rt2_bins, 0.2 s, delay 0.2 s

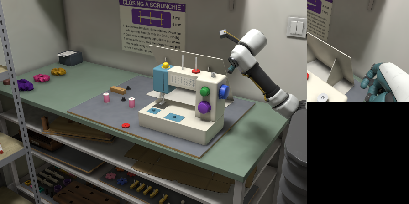R 414 -400 1105, 41 -18 -89, 8 -97 23, 30, tips 16 16 107, 16 78 108, 6 43 74, -10 40 66, -21 39 59. Base. Camera 106 896 1570, 40 -81 -42, -90 -44 -2

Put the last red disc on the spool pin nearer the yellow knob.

0 129 129 128 128 128 128 175 128 128 128 128 128 128 128 128 128 128 128 128 128 128 128 142 150 121
